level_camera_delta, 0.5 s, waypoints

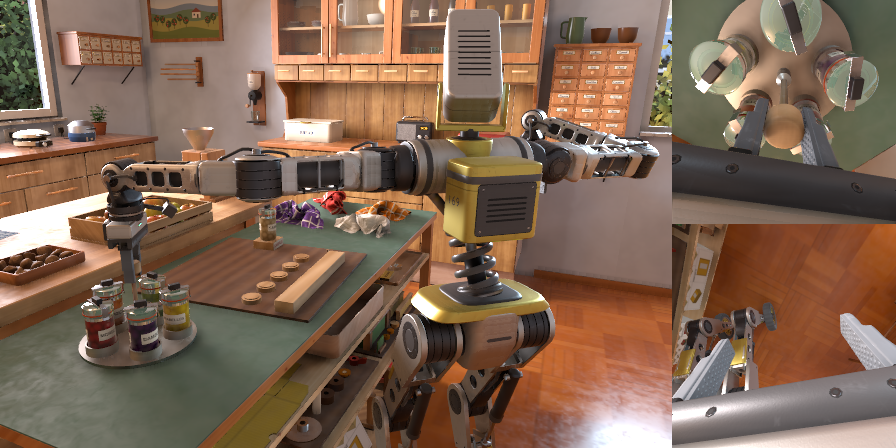R 577 327 1516, 0 100 0, 96 0 28, 110. L -422 400 1003, 0 100 0, 7 0 -100, 33. Base. Camera 555, 0 28 96, 100 -1 0

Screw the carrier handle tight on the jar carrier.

R500500500 L500499499500487500515 B500500500
